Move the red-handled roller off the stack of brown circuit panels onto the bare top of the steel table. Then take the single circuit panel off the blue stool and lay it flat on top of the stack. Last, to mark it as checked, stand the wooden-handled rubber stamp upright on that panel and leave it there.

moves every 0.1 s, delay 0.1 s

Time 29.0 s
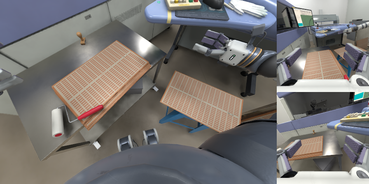C567 R559564333423511563564523573120e626534238 L414545294578507562562507422120e379534192

hold
R500503500 L500503500
R500510500499500500500e500504502 L500510500499500500500e499505501
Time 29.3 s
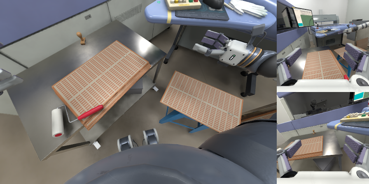C567 R559564333423510563564523573120e626534238 L414545294578507562562507422120e379534192

R500519500e500509503 L500519500e499514501
R500527499e499516504 L500527500e500522501
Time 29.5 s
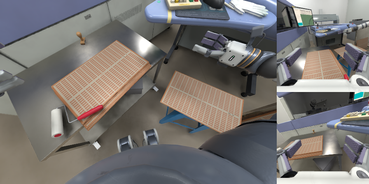C567 R560565332423511563564524573120e626532238 L414546293578508562562506422120e379533191

R500528500e499518504 L500528500e499520502
R500525500e499518504 L500525500e500519501
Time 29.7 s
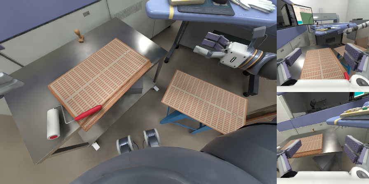C567 R560566331423511563564523573120e626531237 L415547292578507562562506422120e379533190

R500521500e499516502 L500521500e500519500
R500517500e499515501 L500517500e500518500
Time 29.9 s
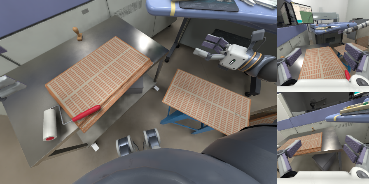C567 R560566330423511563564524573120e627530237 L415547291578507562562506422120e379532189

R500518500e499515502 L500518500e500517501
R500517501e499514502 L500517501e499515500
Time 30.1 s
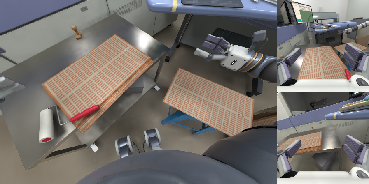C567 R561566329423511563564523573120e627529236 L415547290578508562562506422120e379532188

R500519500e499516502 L500519500e500517501
R500520500e499516502 L500520500e500518500
